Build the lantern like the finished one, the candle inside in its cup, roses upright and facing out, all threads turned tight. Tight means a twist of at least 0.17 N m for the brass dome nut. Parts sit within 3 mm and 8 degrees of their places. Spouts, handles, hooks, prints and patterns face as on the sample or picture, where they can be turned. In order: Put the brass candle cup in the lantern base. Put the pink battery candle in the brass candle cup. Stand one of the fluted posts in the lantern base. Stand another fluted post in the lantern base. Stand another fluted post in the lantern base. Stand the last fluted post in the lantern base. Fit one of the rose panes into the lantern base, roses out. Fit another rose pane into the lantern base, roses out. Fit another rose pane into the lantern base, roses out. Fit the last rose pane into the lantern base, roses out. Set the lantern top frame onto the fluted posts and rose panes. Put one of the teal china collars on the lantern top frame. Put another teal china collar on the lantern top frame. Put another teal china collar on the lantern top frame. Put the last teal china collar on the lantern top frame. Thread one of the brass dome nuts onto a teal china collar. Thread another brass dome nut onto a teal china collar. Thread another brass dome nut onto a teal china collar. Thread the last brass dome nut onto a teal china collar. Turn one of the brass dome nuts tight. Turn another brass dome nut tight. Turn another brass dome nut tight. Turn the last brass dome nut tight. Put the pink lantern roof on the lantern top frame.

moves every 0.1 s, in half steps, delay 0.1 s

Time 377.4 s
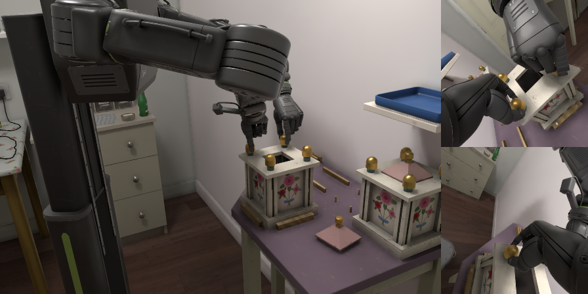C522 R511594483500600500514500599008t507526603i514554605m506538553r491535547l482535543e507524390 L535594493500600500470500595011t513477604i513445605m506463553r491464547l481465543e496534579

R498498499500516500500t515530486r500501500 Ll501501501
R498498499498516499500 Lm500500502r500500502
R498498499498516499500 Lt499495499i501508498
R498498499500514500500t516531485 Lt500492498i502510497m499500500r500500499
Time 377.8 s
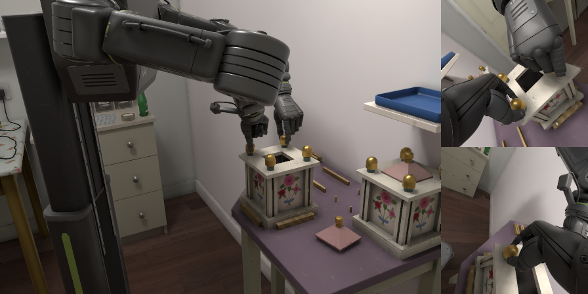C522 R512594483500600500522500597008t508525604i514554605m506538553r492536547l482535543e506526389 L535594493500600500470500595011t513478604i513445605m506463555r492465549l482466544e496534579

R498498499500498500500 Lt500491498i502511497m500500499l500500499
Lm500499498l500499499
Lr500499499
Lr500499499
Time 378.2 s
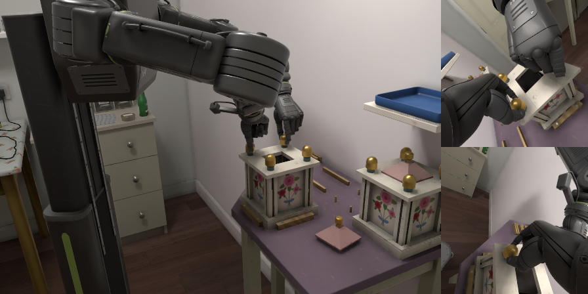C522 R512594483500600500522500597008t509525604i514554605m506538553r492536547l482535543e506527389 L535594493500600500470500595011t513477604i513446605m505462554r492465548l482465543e496534579

Rt516531484 Lm500500499
Rt512528488i503476490 Lt500493498i501509498
Rt507512497i501490497 Lt500497499i501504499
Rt500499500i500501500 L497498498t500501500i500499500m500500501
R496498499 Lt500501500i500499500
Rt500498500i499501500 Lt500502500i500498500
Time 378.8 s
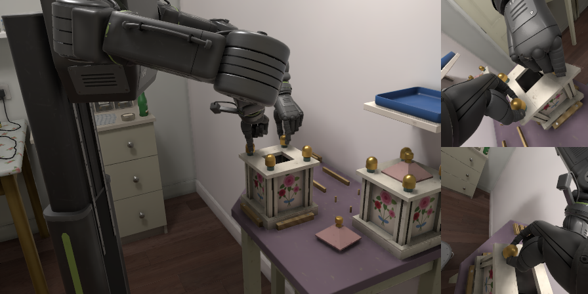C522 R512594483500600500522500598010t508524604i515555605m506538553r492536547l482535543e506526389 L535594493500600500470500595012t513478604i513445605m505462553r492464547l482465543e496534579

Ri500502500 L498498499t500502500i500498500
R498498499t501496500i500504500 Lt500504500i500496500
Rt503493500i499507500m500499504r500500503l500499501 Lt500503500i500496500m500501502r500501502l500501502
Rt504495500i499505500m500500505r500498505l500498505 Lm500501504l500501503
